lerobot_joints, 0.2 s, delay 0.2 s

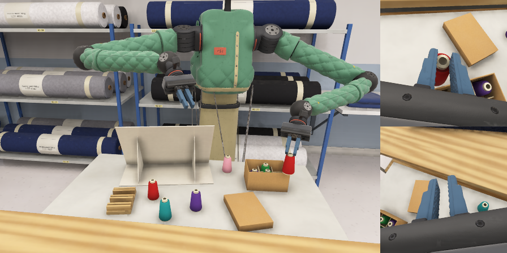R joints 72 64 -76 125 -136 49 49, 774 -224 410, 74 35 -58, 43 -90 0, 14. L joints 48 58 -74 123 20 -43 -127, 723 178 203, 70 -39 -59, -49 -87 0, 18. Torso joints 850. Base. Camera 1626 -235 653, -93 2 -36, 2 100 0
{"right_j1.pos": 71.5, "right_j2.pos": 63.8, "right_j3.pos": -76.4, "right_j4.pos": 125.0, "right_j5.pos": -136.5, "right_j6.pos": 49.0, "right_j7.pos": 48.7, "right_grip.pos": 13, "left_j1.pos": 48.2, "left_j2.pos": 58.3, "left_j3.pos": -74.0, "left_j4.pos": 122.6, "left_j5.pos": 20.5, "left_j6.pos": -43.4, "left_j7.pos": -127.0, "left_grip.pos": 17, "t1.pos": 850.1, "forward.pos": 0.0, "left.pos": 0.0, "turn_left.pos": 0.0}

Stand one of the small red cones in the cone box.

{"right_j1.pos": 71.5, "right_j2.pos": 63.7, "right_j3.pos": -76.5, "right_j4.pos": 124.9, "right_j5.pos": -136.4, "right_j6.pos": 49.0, "right_j7.pos": 48.6, "right_grip.pos": 13, "left_j1.pos": 47.4, "left_j2.pos": 62.2, "left_j3.pos": -76.3, "left_j4.pos": 126.8, "left_j5.pos": 21.5, "left_j6.pos": -38.1, "left_j7.pos": -130.8, "left_grip.pos": 0, "t1.pos": 850.2, "forward.pos": -0.1, "left.pos": 0.0, "turn_left.pos": 0.0}
